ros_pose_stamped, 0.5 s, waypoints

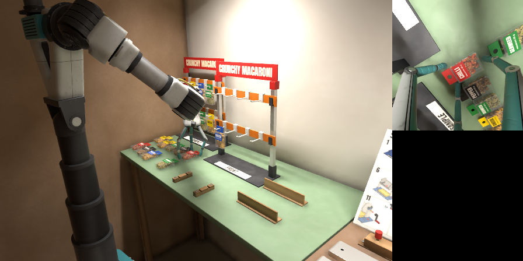R 528 -83 17, -5 1 -100, -34 94 2, 89, tips 0 -38 200, 66 38 200, -32 20 200. Base. Camera -374 -1014 572, 67 67 -32, 69 -72 -6
pose: {position: {x: 0.5277, y: -0.0825, z: 0.0172}, orientation: {x: 0.174, y: -0.984, z: -0.008, w: 0.024}}
gripper: {position: 0.0891}
thumb: {thumb_x: 0.0000, thumb_y: -0.0383, thumb_z: 0.1997}
index: {index_x: 0.0662, index_y: 0.0383, index_z: 0.1995}
middle: {middle_x: -0.0325, middle_y: 0.0197, middle_z: 0.2001}
base: {forward: 0.0000, left: 0.0000, turn_left: 0.000}

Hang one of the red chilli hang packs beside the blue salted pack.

pose: {position: {x: 0.5276, y: -0.0824, z: 0.0156}, orientation: {x: 0.171, y: -0.985, z: -0.008, w: 0.022}}
gripper: {position: 0.0753}
thumb: {thumb_x: 0.0000, thumb_y: -0.0323, thumb_z: 0.1997}
index: {index_x: 0.0592, index_y: 0.0343, index_z: 0.2005}
middle: {middle_x: -0.0265, middle_y: 0.0157, middle_z: 0.2000}
base: {forward: 0.0000, left: 0.0001, turn_left: 0.000}
